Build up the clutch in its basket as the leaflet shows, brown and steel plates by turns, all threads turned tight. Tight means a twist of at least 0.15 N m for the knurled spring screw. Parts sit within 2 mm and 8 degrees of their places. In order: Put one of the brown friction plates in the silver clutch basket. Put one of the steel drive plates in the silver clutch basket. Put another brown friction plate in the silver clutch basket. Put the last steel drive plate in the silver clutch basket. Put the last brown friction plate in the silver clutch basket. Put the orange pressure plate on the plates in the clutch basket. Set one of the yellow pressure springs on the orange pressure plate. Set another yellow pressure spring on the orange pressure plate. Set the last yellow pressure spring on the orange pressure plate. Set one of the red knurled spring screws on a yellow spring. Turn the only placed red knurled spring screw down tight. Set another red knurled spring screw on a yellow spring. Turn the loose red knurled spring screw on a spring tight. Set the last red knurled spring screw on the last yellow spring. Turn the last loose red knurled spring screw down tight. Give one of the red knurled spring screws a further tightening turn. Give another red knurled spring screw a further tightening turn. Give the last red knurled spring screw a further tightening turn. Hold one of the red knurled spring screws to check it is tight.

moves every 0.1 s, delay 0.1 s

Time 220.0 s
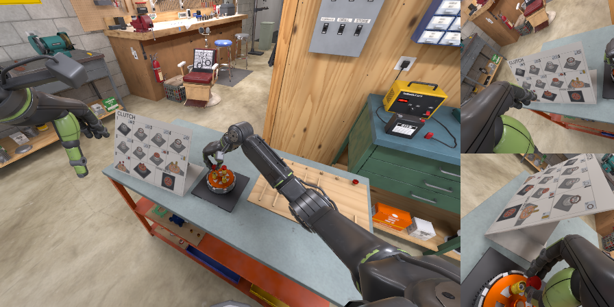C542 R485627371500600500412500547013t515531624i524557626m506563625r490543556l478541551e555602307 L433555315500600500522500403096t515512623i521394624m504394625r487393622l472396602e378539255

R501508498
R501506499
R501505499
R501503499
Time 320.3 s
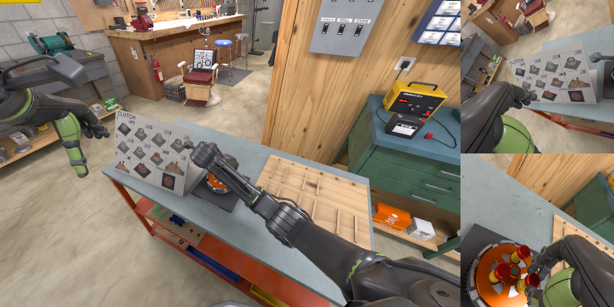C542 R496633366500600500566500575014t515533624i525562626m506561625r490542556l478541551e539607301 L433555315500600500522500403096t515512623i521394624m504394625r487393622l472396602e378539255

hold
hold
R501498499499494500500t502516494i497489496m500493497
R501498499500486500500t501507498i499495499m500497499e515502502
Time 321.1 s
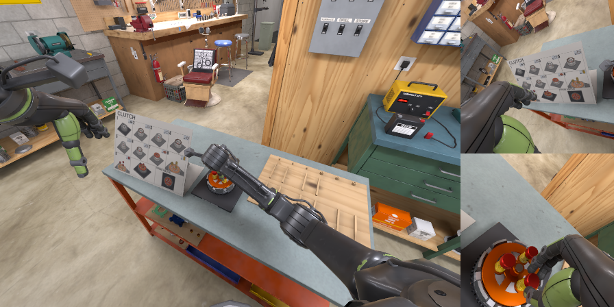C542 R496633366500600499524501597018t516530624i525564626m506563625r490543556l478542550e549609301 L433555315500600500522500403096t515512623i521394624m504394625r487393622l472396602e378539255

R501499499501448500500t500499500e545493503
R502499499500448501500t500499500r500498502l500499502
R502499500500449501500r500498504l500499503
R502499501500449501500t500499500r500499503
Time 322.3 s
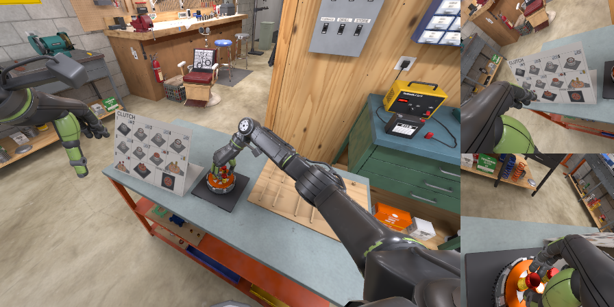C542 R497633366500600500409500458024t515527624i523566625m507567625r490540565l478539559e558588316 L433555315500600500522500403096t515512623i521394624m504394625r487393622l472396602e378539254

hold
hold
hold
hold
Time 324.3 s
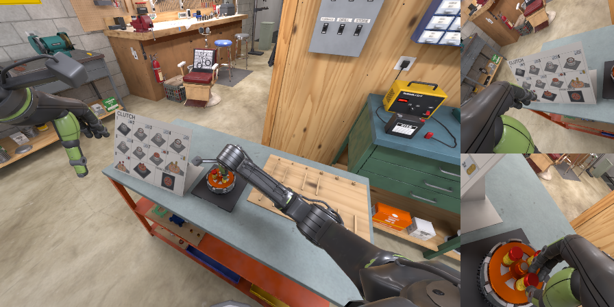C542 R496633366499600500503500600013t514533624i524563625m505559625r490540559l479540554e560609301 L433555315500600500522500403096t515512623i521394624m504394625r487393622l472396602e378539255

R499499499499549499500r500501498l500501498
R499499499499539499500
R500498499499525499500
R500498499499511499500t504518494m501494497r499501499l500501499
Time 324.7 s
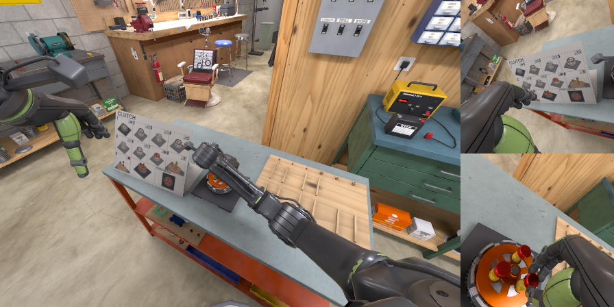C542 R496633366499600500563500577013t514533624i523563625m505559625r490541557l479541552e541608301 L433556315500600500522500403096t515512623i521394624m504394625r487393622l472396602e378539255

hold
R500498499500500500500
hold
R500499500500497500500t502509498i499495499m500497499
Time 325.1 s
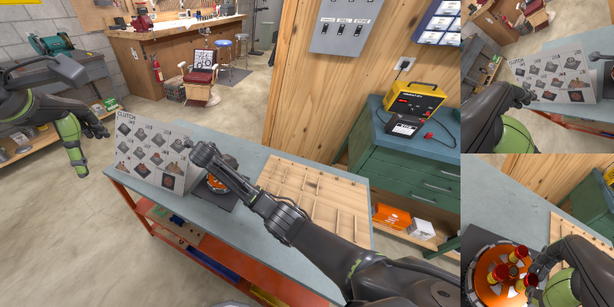C542 R496633366500600500568500574013t514533624i524563625m506559625r490542556l478542551e538607301 L433556315500600500522500403096t515512623i521394624m504394625r487393622l472396602e378539255

R500499500499491500500t499500500i499500500m499500500
R500499499499478500500t500498500i500502500m500502500
R500499499500462500500t500497500i500503500m500504500e537507501
R500499499500452501500
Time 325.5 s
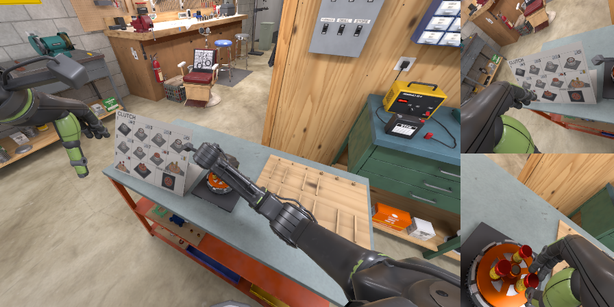C542 R496633366500600500549500587017t514531624i523565626m506561625r490542556l478542551e542608301 L433556315500600500522500403096t515512623i521394624m504394625r487393622l472396602e378539255

R501499498500449501500
R501499498500449500500
R501499498500448500500i500499500
R501499500500448501500
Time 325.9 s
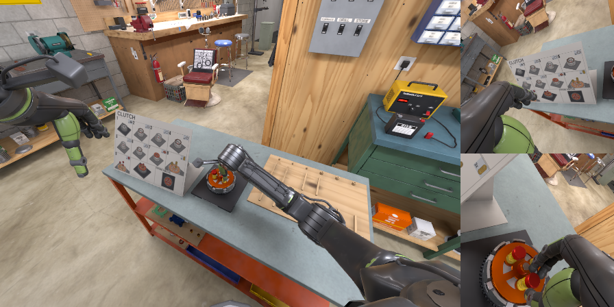C542 R496633365501600499476501597021t514529624i523566626m506564625r490542556l478542551e561609301 L433555315500600500522500403096t515512623i521394624m504394625r487393622l472396602e378539255

R501499500500449501500
R502499500500449500500
R502499501500449500500m500498499
R501499501500449501500
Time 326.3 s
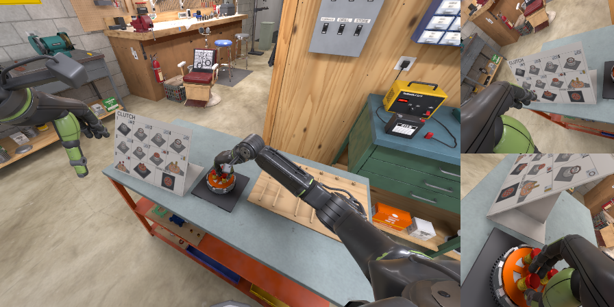C542 R497633366502600500415502553021t514529624i523565626m506564625r490542556l478542551e572602305 L433555315500600500522500403096t515512623i521394624m504394625r487393622l472396602e378539255

R500499500500449501500
R500499499500448500500
R500499498500448500500
R500499497500459500500
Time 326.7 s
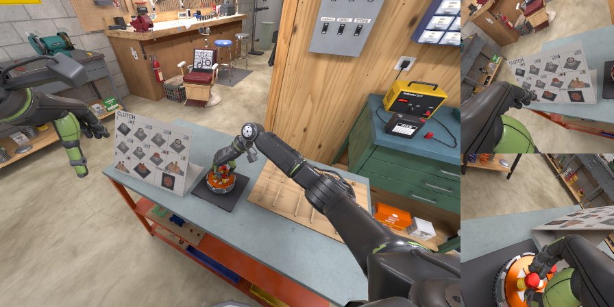C542 R497633366501600500402501480020t514529624i523565626m506563624r490542556l478542551e565593313 L433555315500600500522500403096t515512623i521394624m504394625r487393622l472396602e378539255

R501498498500480500500
Rm500500501
hold
hold
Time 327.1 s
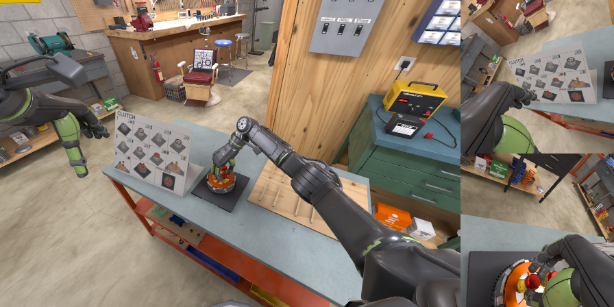C542 R497632366501600500411500455021t514529624i523565626m506563625r490542556l478542551e555586317 L433555315500600500522500403096t515512623i521394624m504394625r487393622l472396602e378539254

hold
R501499500t501504500i500494500m501500500r500498510l501497509
R502499501500502500500
R502499500500506500500t501504500i500494500
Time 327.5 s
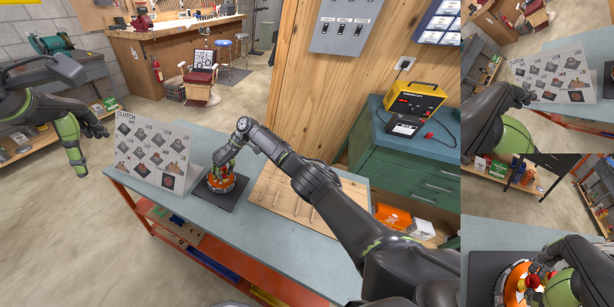C542 R497632366501600500411501455019t515530624i524563626m506564625r490540561l479540555e555586317 L433555315500600500522500403096t515512623i521394624m504394625r487393622l472396602e378539255

R502499499501513500500i500496498m500498499l500500502
R502500499501530500500t501510497i499493497m499494498r500501498l500500498
R502499500500546501500t502517494i498490496m499491496r500500497
R502498499500552501500t502518493i498489496m499491496l501500497
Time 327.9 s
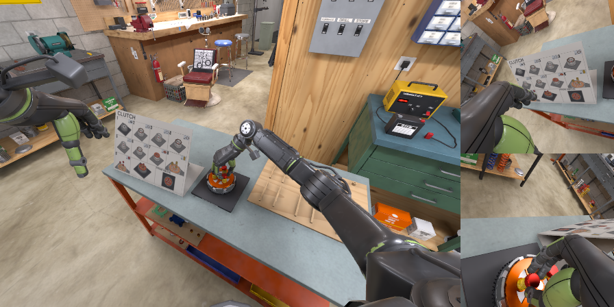C542 R497633366502600500401502486015t515532624i524562625m506562625r490540565l479539559e562591314 L433555315500600500522500403096t515512623i521394624m504394625r487393622l472396602e378539255

R501498499500552501500i498488497m500491497r500500497l501501497e522523480
R501498499500551501500t502517494i497488496r500500497
R500497499500550501500l501500498
R500498499500551500500r500500497l500500498
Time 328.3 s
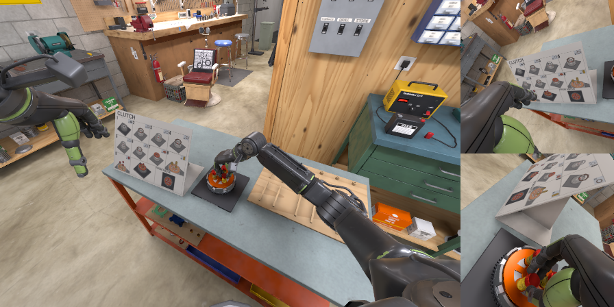C542 R497633366501600499419501558014t514533623i524562626m507562625r490540561l479540555e573601306 L433555315500600500522500403096t515512623i521394624m504394625r487393622l472396602e378539255

R500498498500554500500
R500498498500556500500t503518494i498489496r500501497l500500498
R500499499500556500500
R500499499500556500500r500501498l500501498
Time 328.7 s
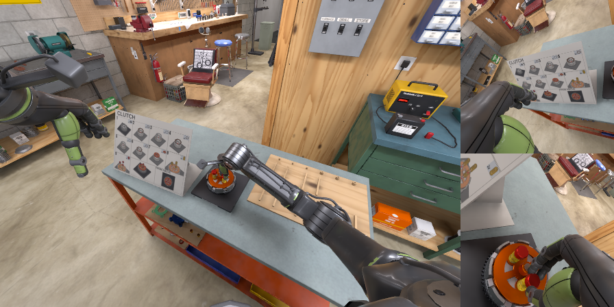C542 R496633365500600499485501599014t514533624i524561625m507562625r490541558l479540553e564608302 L433555315500600500522500403096t515512623i521394624m504394625r487393622l472396602e378539255

R501498499499556499500
R501498499499548499500
R501498499499537499500r500501499l500501499
R501498499500523499500
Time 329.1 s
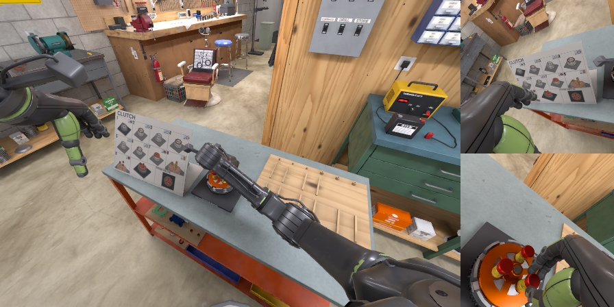C542 R496633366499600500556501583014t514533624i524561625m507562625r490541557l478541552e544608301 L433555315500600500522500403096t515512623i521394624m504394625r487393622l472396602e378539255

R501498498500510500500t503512497i499492498m499495498r500501499
Rr500501499
Rt503513496i498491497m499494497
Rt502515495i498490497
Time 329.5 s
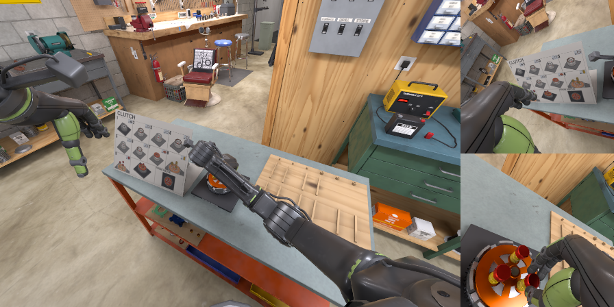C542 R496633366499600500568500573014t515532624i524562626m506562625r490542556l478542551e538607301 L433555315500600500522500403096t515512623i521394624m504394625r487393622l472396602e378539255

R501499499500496500500t501507498i499495499m500497499
R501499499500490500500t500499500i501500500m500501500
R501498499500477500500t500497500i500502500m500503500e523503502
R501499499500462500500t500496500i500504500m500504500
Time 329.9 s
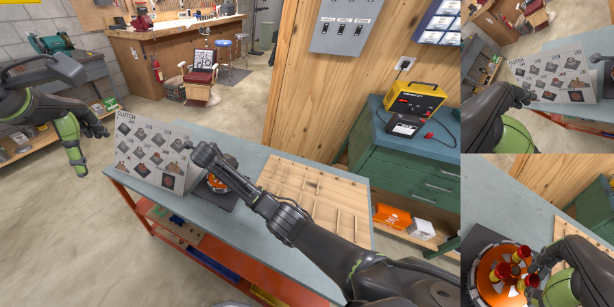C542 R496633366500600500559500580016t515531624i525563626m506563625r490543556l478542551e540607301 L433555315500600500522500403096t515512623i521394624m504394625r487393622l472396602e378539255

R502499499500452500500
R502500498500449500500t500498500
R501499499501448501500i500502499r500500503l500499501
R501499499501448501500i499501499m501500500r500499504l501498505
